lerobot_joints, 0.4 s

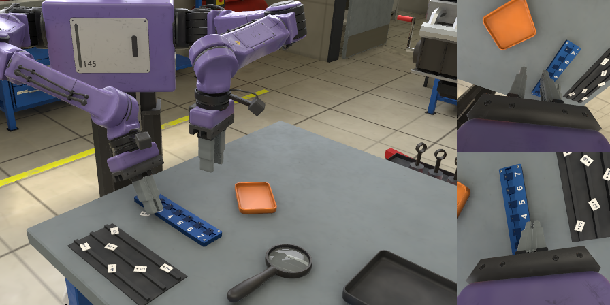R joints 97 4 70 73 71 54 21, 589 122 27, 38 34 -86, 65 -76 -2, 4. L joints 109 45 72 87 -44 -105 -51, 557 241 111, 0 0 -100, 84 -55 0, 30. Torso joints 712. Camera 1407 179 564, -89 10 -45, 10 99 3
{"right_j1.pos": 96.8, "right_j2.pos": 3.5, "right_j3.pos": 70.3, "right_j4.pos": 73.3, "right_j5.pos": 71.3, "right_j6.pos": 54.4, "right_j7.pos": 20.7, "right_grip.pos": 4, "left_j1.pos": 108.7, "left_j2.pos": 45.3, "left_j3.pos": 72.3, "left_j4.pos": 87.4, "left_j5.pos": -43.6, "left_j6.pos": -104.7, "left_j7.pos": -50.6, "left_grip.pos": 32, "t1.pos": 712.4}

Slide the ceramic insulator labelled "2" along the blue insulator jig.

{"right_j1.pos": 96.7, "right_j2.pos": 3.1, "right_j3.pos": 69.9, "right_j4.pos": 72.3, "right_j5.pos": 71.4, "right_j6.pos": 55.0, "right_j7.pos": 20.1, "right_grip.pos": 1, "left_j1.pos": 108.6, "left_j2.pos": 44.8, "left_j3.pos": 72.3, "left_j4.pos": 86.7, "left_j5.pos": -43.4, "left_j6.pos": -104.8, "left_j7.pos": -50.8, "left_grip.pos": 32, "t1.pos": 711.7}
